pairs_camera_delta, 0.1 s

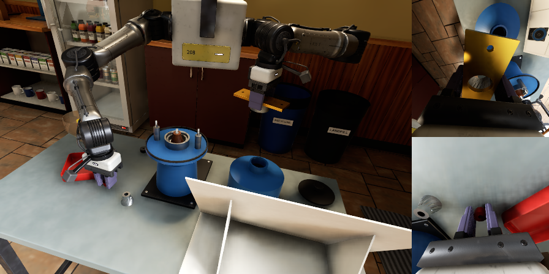R -305 134 731, -6 84 54, -94 -22 24, 23. L 161 -105 693, -6 84 54, -61 40 -69, 58. Camera 552, 6 -84 -54

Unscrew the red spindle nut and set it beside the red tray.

R: position x=+0 y=+6 z=+4 rotation rx=+0.0 ry=-0.1 rz=+0.0 grip=-9 | L: position x=+0 y=-1 z=-1 grip=-11
